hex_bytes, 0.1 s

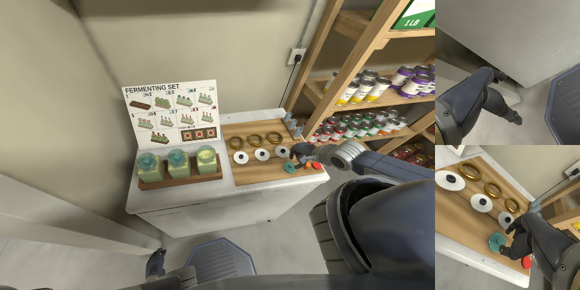R 334 567 355, 0 100 0, -16 0 99, 19, tips 15 24 124, 15 71 125, 6 43 74, -10 40 66, -21 39 59. L -265 962 1, 0 100 0, 24 0 -97, 96, tips 15 12 123, 21 -106 124, 4 -106 125, -13 -107 122, -28 -104 102. Base. Head -14 52. Camera 1483, 0 78 62, 100 0 0

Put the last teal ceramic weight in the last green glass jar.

80D801805800800800CEB800800800800800800800800800800800800800800800800800800800800800000800800800800800800800800800800800800800800800800800800800800
